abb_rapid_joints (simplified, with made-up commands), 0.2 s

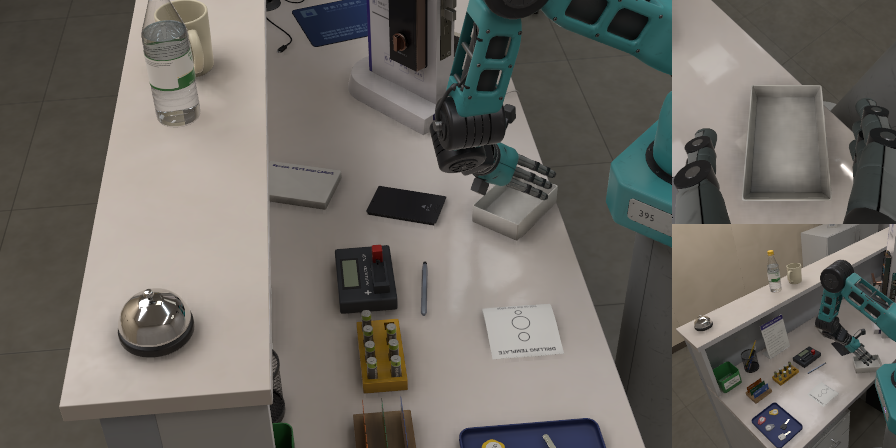R joints 35 53 125 33 37 -144, 146 -259 836, -72 -3 -69, -9 99 6, 106, tips 0 -64 122, 19 62 123, 0 62 124, -19 62 123. Camera 1356 502 1894, -56 -54 -63, -66 75 -5
MoveAbsJ [34.9,52.8,124.7,33.1,37.4,-143.6], v10, fine, tool0;
g_MoveTo 105.9;
Set_thumb [0.0,-63.6,121.8];
Set_index [19.3,61.9,123.5];
Set_middle [0.0,62.4,123.6];
Set_ring [-19.3,62.3,123.3];

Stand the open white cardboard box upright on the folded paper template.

MoveAbsJ [35.3,55.8,124.7,32.1,34.6,-141.9], v150, fine, tool0;
g_MoveTo 97.5;
Set_thumb [0.0,-55.6,121.7];
Set_index [19.3,53.9,123.5];
Set_middle [0.0,54.4,123.6];
Set_ring [-19.3,54.3,123.3];
